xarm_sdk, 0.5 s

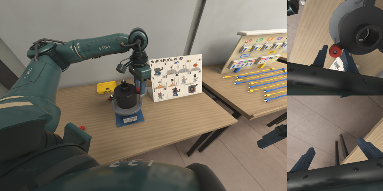R 383 -279 205, 0 0 -100, 0 100 0, 110. L 415 231 229, 0 0 -100, 48 88 0, 38. Base. Head 29 41. Camera 103 40 507, 66 36 -66, 48 -88 0
right.set_servo_cartesian([382.7, -278.9, 205.4, 180.0, 0.0, -180.0])
right.set_gripper_position(850)
left.set_servo_cartesian([414.7, 230.8, 229.1, 179.8, 0.0, 151.2])
left.set_gripper_position(296)
base.move(0.0, 0.0, 0.0)
head.move(28.6, 41.3)

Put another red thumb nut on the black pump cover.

right.set_servo_cartesian([382.7, -278.9, 205.5, 180.0, 0.0, -180.0])
left.set_servo_cartesian([412.8, 232.1, 256.0, 179.8, -0.1, 154.9])
left.set_gripper_position(337)
base.move(-0.1, 0.0, 0.0)
